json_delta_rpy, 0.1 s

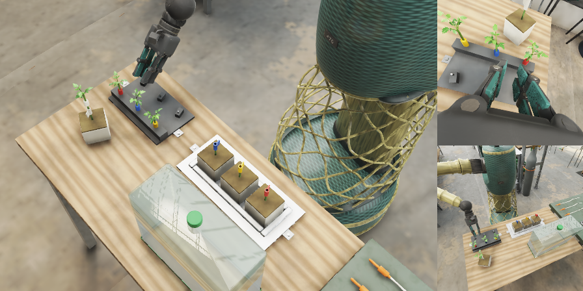R 683 -239 98, 66 19 -72, 27 -96 -1, 23. Camera 973 752 1248, -26 -48 -84, -87 49 -1

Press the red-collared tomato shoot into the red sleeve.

{"arm": {"position": {"x": 6.4, "y": -10.0, "z": -5.4}, "rotation": {"roll": -0.1, "pitch": 0.2, "yaw": -0.3}}}
